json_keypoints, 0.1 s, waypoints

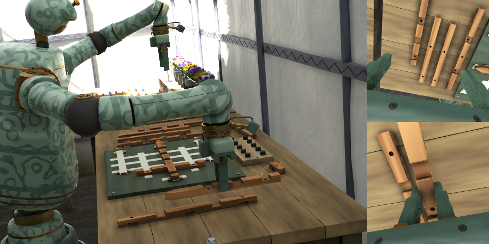R 522 -517 67, 1 0 -100, 3 -100 0, 21. L 517 384 252, 0 0 -100, 1 -100 0, 110. Base. Camera 277 -1741 515, 13 97 -23, 98 -16 -10
{"right": {"points": [520.8, -517.5, 186.9, 521.2, -497.0, 66.9, 522.5, -537.8, 66.9]}, "left": {"points": [516.8, 383.8, 371.6, 517.6, 319.4, 251.3, 516.8, 449.4, 251.8]}, "base": [0.0, 0.0, 0.000]}

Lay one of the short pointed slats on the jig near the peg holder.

{"right": {"points": [531.1, -437.9, 188.8, 532.8, -428.2, 68.8, 529.5, -447.9, 68.8]}, "left": {"points": [517.0, 384.0, 371.4, 517.8, 319.5, 251.1, 517.0, 449.5, 251.7]}, "base": [0.1, 0.0, 0.000]}
